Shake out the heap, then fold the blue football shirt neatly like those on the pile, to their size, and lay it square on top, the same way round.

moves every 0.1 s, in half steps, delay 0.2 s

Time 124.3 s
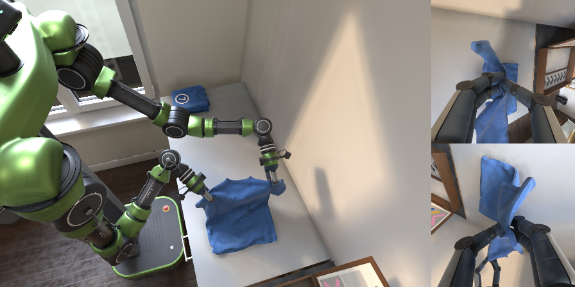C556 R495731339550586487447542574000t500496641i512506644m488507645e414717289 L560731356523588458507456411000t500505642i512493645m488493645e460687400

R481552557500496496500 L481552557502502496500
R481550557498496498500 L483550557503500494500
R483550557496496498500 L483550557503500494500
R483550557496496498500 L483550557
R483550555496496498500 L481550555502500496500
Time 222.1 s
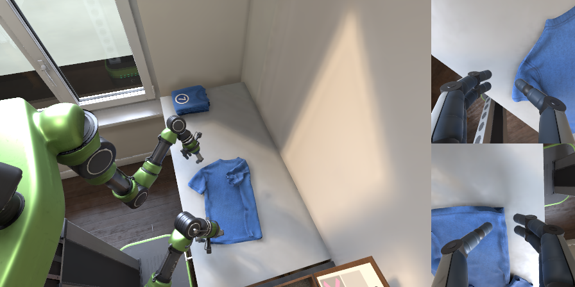C556 R493769307501600500401501487036t500473645i512526647m488526647e438737231 L470759399500600500582500443039t500529646i512472647m488472647e413737343

hold
hold
L498502482500486498500
R498498500500500498500 L497508468500472496500
L494512455500462496500
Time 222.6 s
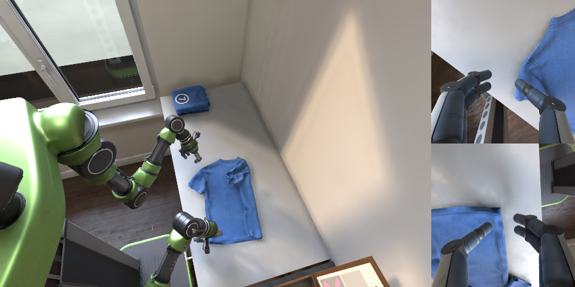C556 R492769307500600500401500487036t500473645i512526647m488526647e438737231 L470759399500600500582500443039t500529646i512472647m488472647e412737342

R498498500500500496500 L494514453500460496500
L494514451500460496500
R500500500500500496500 L496514453500460496500
R500500500 L494514453500460496500
R500500500500500496500i500499500m500499500 L494514453500458496500
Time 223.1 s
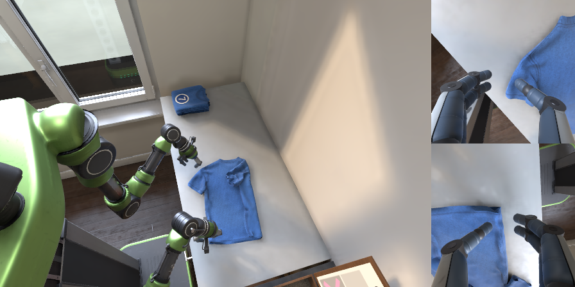C556 R492769308502600500401502487036t500473645i512526647m488526647e438737230 L469762390502600500595498468039t500529646i512472647m488472647e403737329

R498498500t500501500 L494514451500458496500
R498498500500500496500 L494514451500458496500
R498498502 L496514453500462496500
R498500502500500496500 L497510466500470496500
L498506480
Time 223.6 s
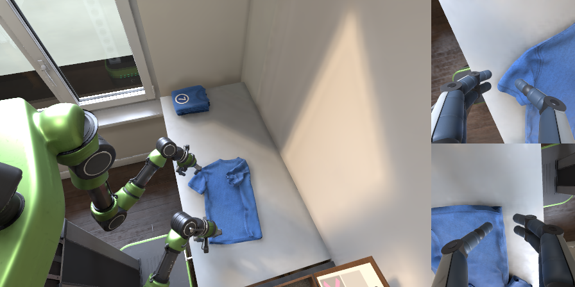C556 R492769308504600500401504487035t500474645i512525647m488525647e438737230 L468765381504600501600496496039t500529646i512472647m488472647e394735319

hold
hold
hold
hold
hold
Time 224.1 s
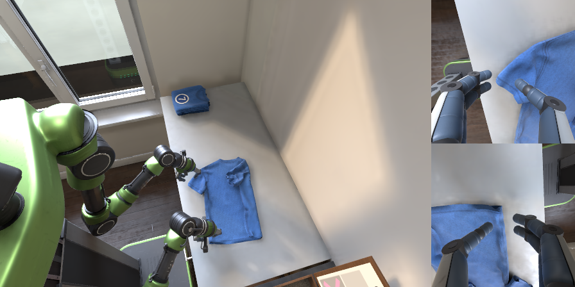C556 R492769308506600500401506487034t500474645i512525647m488525647e437737230 L468767377506600501599494509039t500529646i512472647m488472647e388733316

R500498500 L500498500
R504498500 L502498502 B498500500
R508498503 L508498505 B496499500
R512498505 L512498505 B493498500
R515498507 L515498507 B491498500
R519498510 L519498510 B490498500
R523500512 L523500512 B489497500
